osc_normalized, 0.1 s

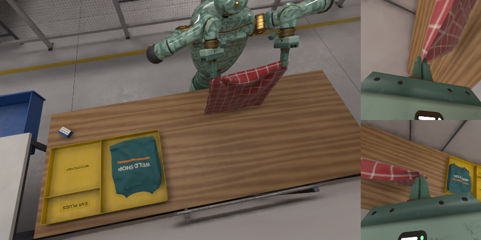R 479 -176 462, 67 0 -75, 37 -87 33, 2. L 480 172 460, 66 -1 -75, -75 0 -66, 2. Base. Camera 991 -414 1137, -42 6 -91, 18 98 -3

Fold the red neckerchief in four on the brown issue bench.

[-0.040, -0.004, -0.022, 0.011, 0.020, -0.002, 1.00, -0.042, 0.002, -0.015, -0.005, 0.021, 0.002, 0.99, 0.000, 0.000, 0.000]
